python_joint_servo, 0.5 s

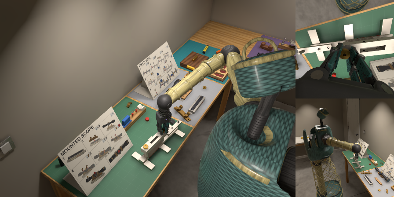R joints 93 63 65 130 76 72 101, 535 -259 134, 0 0 -100, 53 85 0, 23. Torso joints 836. Base. Camera 46 705 1347, 39 -63 -66, -85 -53 1
arm.servo_j([1.620, 1.097, 1.140, 2.269, 1.327, 1.263, 1.762])
arm.gripper.move(0.023)
torso.move(0.836)
base.move(0.000, 0.000, 0.000)

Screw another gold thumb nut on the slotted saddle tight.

arm.servo_j([1.561, 1.116, 1.215, 2.271, 1.320, 1.290, 2.766])
arm.gripper.move(0.000)
